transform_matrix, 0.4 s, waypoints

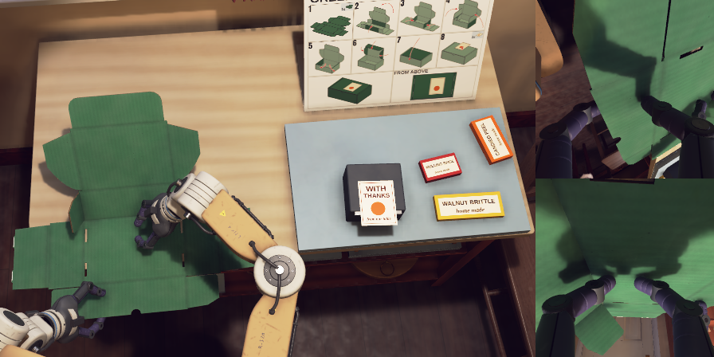R 496 -56 18, -3 59 -81, -100 -7 -1, 20, tips 0 -18 146, 0 18 146. L 334 23 6, 39 -38 -84, 90 -2 43, 35, tips 0 26 146, 0 -26 147. Base. Camera 65 -317 1389, 37 -2 -93, -3 -100 1
right matrix: 0.058 -0.998 -0.034 0.496 -0.803 -0.067 0.592 -0.056 -0.593 -0.007 -0.805 0.018; gripper: 0.020; thumb: 0.000 -0.018 0.146; index: 0.000 0.018 0.146
left matrix: 0.181 0.905 0.386 0.334 0.923 -0.021 -0.384 0.023 -0.339 0.426 -0.839 0.006; gripper: 0.035; thumb: 0.000 0.026 0.146; index: 0.000 -0.026 0.147
base: 0.000 0.000 0.000

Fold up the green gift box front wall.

right matrix: 0.054 -0.998 -0.038 0.495 -0.807 -0.066 0.587 -0.056 -0.589 -0.001 -0.808 0.008; gripper: 0.021; thumb: 0.000 -0.019 0.147; index: 0.000 0.018 0.147
left matrix: 0.165 0.916 0.366 0.342 0.925 -0.015 -0.380 0.024 -0.342 0.401 -0.850 0.033; thumb: 0.000 0.025 0.146; index: 0.000 -0.025 0.147
